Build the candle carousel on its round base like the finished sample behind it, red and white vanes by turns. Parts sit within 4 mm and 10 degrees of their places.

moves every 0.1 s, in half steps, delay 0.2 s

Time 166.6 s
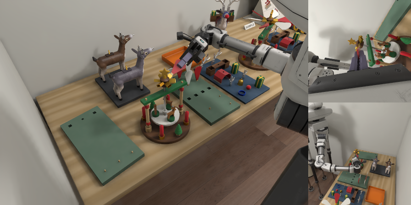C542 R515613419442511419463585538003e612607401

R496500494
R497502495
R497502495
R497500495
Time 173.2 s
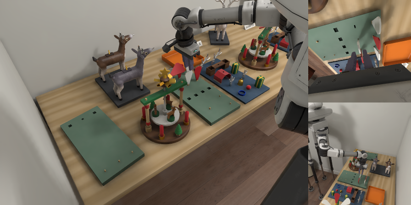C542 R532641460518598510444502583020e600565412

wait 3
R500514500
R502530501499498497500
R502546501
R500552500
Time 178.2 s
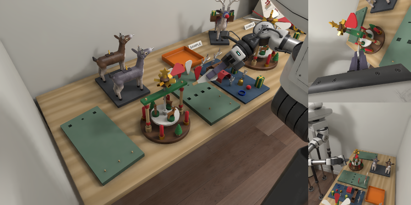C542 R541619410417548471514568572003e650602358

R483484467480524521500
R476484469481524519500
R466488476481522519500
R459492482484520518500
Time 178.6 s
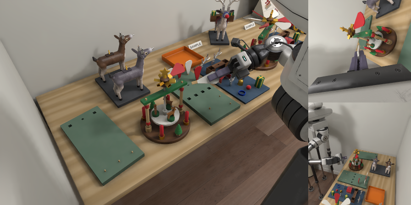C542 R538615403407531482515580558003e651610343

R461494491490514511500
R470498496494508506500
R482500498
hold
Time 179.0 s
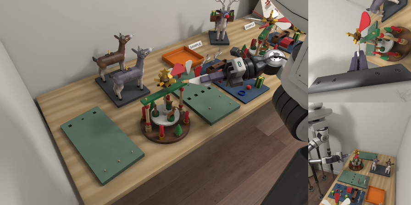C542 R530613399402519491513587548003e650615340

hold
hold
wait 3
R496500501502502501500
R491498501
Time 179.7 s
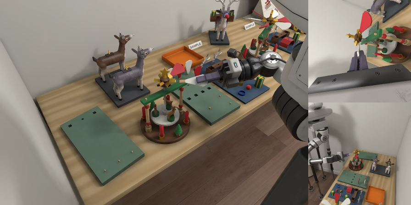C542 R528613399402518492512587547003e650615340

R489498503
R489500503
R493500502
R496500501
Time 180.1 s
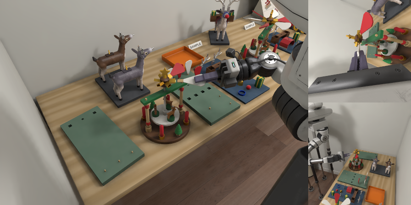C542 R526613400402518493512587548003e649615342

R496500501
R494500500
R494500500
R494500500
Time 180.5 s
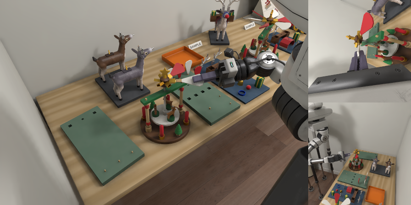C542 R525613400402518493512587548003e649615343

R494500500
R494502500
R493502502
R493500502
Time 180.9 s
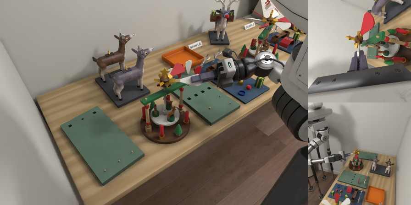C542 R524613400402518493512587548003e649615345

R493500502
R494500500
R494502500
R494502500
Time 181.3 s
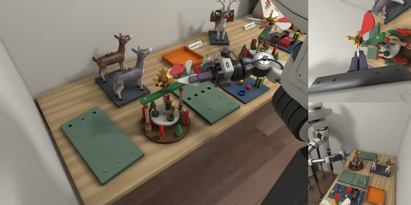C542 R522613400402518493512587548003e649615346

R493502502
R493502502
R493502502
hold
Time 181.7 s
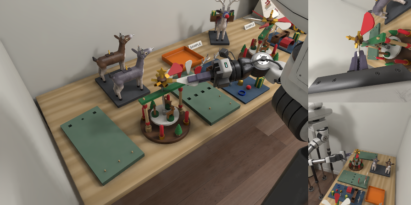C542 R521613400402517493512587548003e648615347

hold
R498502499
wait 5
R498502499501500498500
R496502501
R494500500
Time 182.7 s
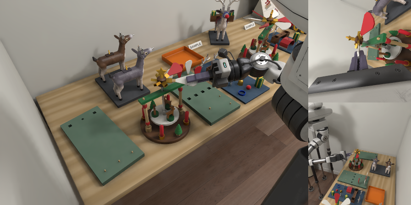C542 R520613400402517493512587548003e648615348

R494500500499502496500
R494500500
R493500502
R493500502501500498500
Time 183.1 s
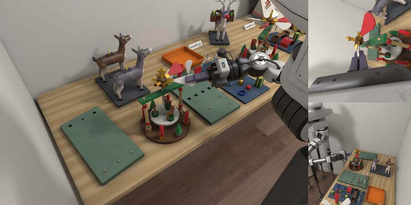C542 R519613400402519494514587548003e649613350

R495500503
R496498501501502498500
hold
R498500499
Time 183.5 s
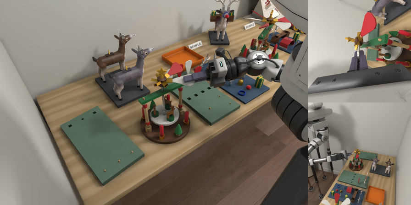C542 R518613401402520494515586548003e649611352

hold
hold
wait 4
R500502500501500503500
R500504500502500507500
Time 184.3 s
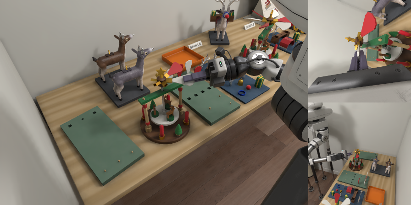C542 R518612400402520495516586548003e649611352

R501506498501502509500
R501506498501502509500
hold
R500502500
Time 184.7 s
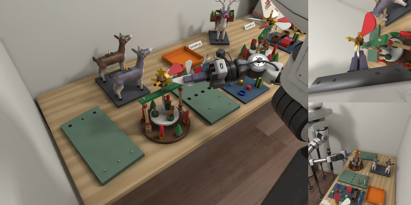C542 R518613400401515496511586549003e647617347

hold
hold
R500502500500500500517
hold
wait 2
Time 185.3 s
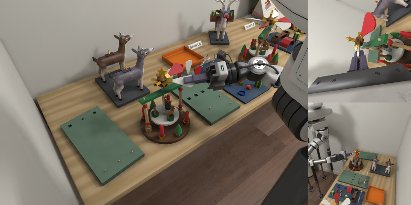C542 R518613400401514496510586549003e647618347

hold
hold
hold
hold
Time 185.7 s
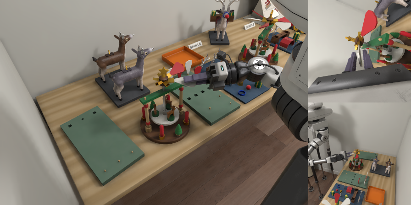C542 R518614400401514496510586549020e647618347

R513498498
R527498496
R542496493e504506455
R553494492
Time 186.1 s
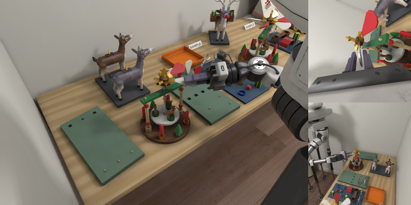C542 R520613400401514496510587549020e648618344

R544484493501498496500
R529476495503494490500
R516470495508488482500
R509468497513484475500
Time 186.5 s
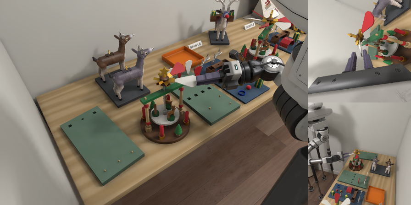C542 R530611399401516495512586550020e650615337

R501470498516484471500
R492472499516484471500
R484476499514482471500
R479480501514482471500
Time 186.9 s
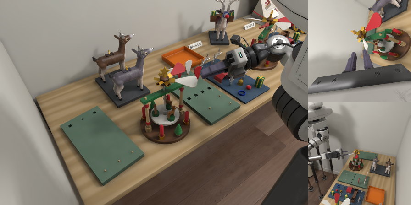C542 R531605398407535487521577560020e654598350

R476484503515484473500
R476486503515484473500
R473490504514484471500
R473492506514484471500
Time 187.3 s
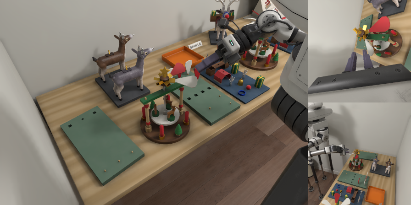C542 R527601398419556481528565571020e651580366

R473494506516484471500
R473494504516484471500
R473496506516484471500
R473498506516484471500
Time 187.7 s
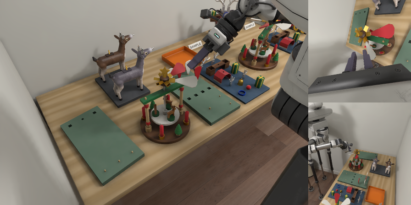C542 R521599399436574480531549581020e641562381

R472498508514484471500
R473496506514484471500
R473498506516484471500e424456547
R472498508516484471500e424480551
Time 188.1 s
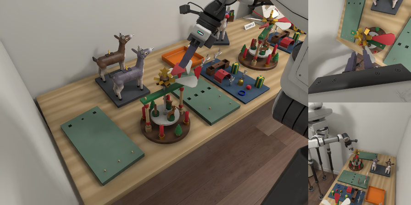C542 R515598401457588482530533590020e627546391

R473500510516484471500e419486549
R474500508514484469500e418486545
R472498508514484471500e412492543
R470498509515486473500e416498538
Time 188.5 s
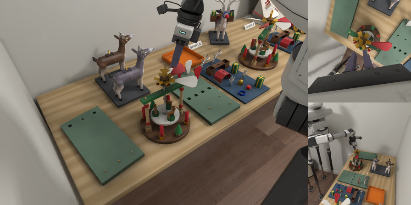C542 R509598403479597489523516596020e609542402

R470498507510490482500e434504529
R475498505505494491500e453508520
R486500504501498496500e478504510
Re493500502
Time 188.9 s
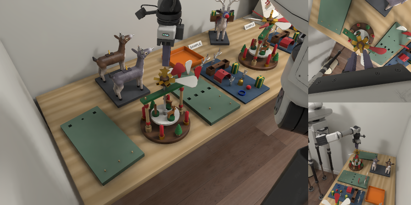C542 R503597404496600496516504599020e595543408

hold
hold
hold
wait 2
R506510500499502502500
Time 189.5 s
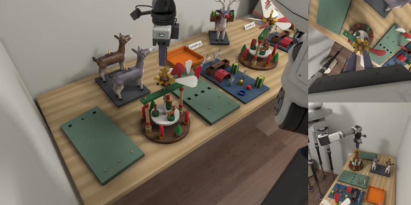C542 R502598404498600497515504599020e594543408

R511520499
R508528501499502502500
R504532501
R500532500
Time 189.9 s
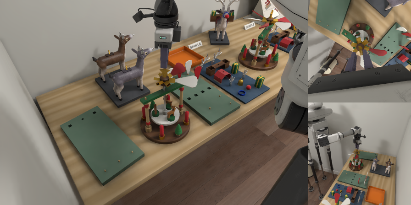C542 R503601404496600496517504599020e596545408

R500526500
R500514500
hold
R500500500
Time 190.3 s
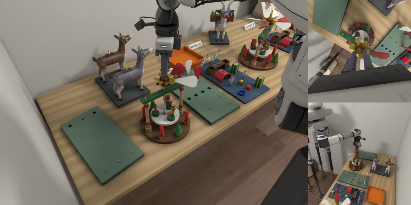C542 R503607404496600496517504598020e596547409

R500500500500500500497
hold
hold
R500500500500500500497
hold
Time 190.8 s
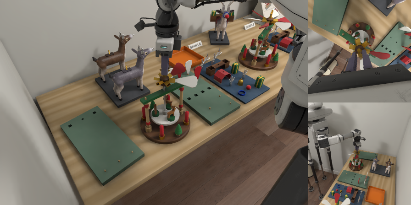C542 R503607404496600496517504598017e596547409

R500500500500500500497
hold
R500500500500500500497
hold
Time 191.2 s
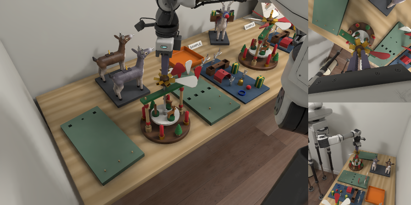C542 R503607404496600496517504598011e596547409

R500500500500500500497
hold
hold
R500500500500500500508
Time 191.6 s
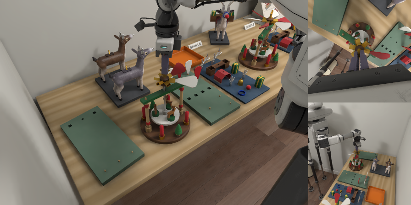C542 R503607404496600496517504598006e596547409

hold
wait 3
R499498497503500499500
R499498496505498497500
R501498492506496496500
